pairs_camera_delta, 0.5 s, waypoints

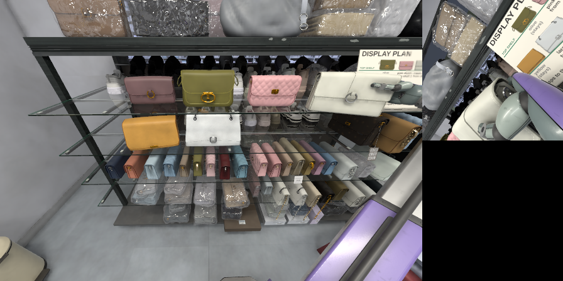R 589 -212 521, -94 -25 21, 32 -51 80, 46, tips 14 13 123, 19 78 123, 6 70 125, -13 73 119, -28 89 104. Base. Head -2 33. Camera 1347, 0 -84 -55

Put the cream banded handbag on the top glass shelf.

position x=-10 y=-28 z=+66 rotation rx=-1.2 ry=+14.8 rz=+4.4 grip=-15 thumb thumb_x=+1 thumb_y=+37 thumb_z=-12 index index_x=+0 index_y=-3 index_z=+0 middle middle_x=-1 middle_y=-29 middle_z=-14 ring ring_x=-1 ring_y=+1 ring_z=+0 little little_x=+0 little_y=-3 little_z=+2 | base forward=+0 left=+0 turn_left=+0.0 | head pan=-0.1 tilt=+0.0
